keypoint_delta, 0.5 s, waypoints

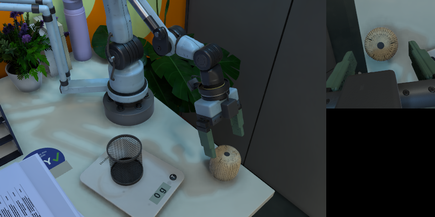R 152 556 497, 25 92 -29, -75 -1 -67, 94. Camera 1414, 1 67 74, 100 -1 0

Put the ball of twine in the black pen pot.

R504514495496501499504501503
